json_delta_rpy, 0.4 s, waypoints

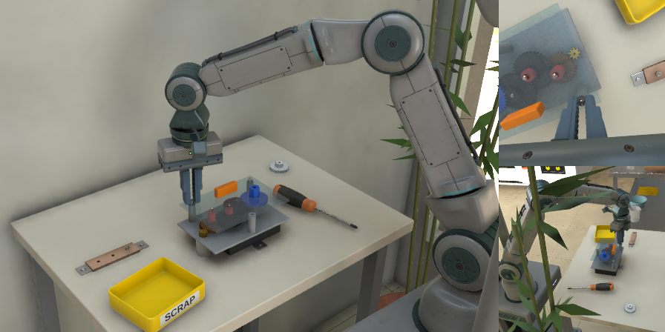R 484 297 946, 0 -1 -100, 29 96 -1, 8. Camera -422 875 1617, 68 -54 -49, -61 -79 2

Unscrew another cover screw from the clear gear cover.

{"arm": {"position": {"x": -0.1, "y": 0.2, "z": -1.2}, "rotation": {"roll": 0.1, "pitch": 0.1, "yaw": 29.3}, "grip": 0.21}}
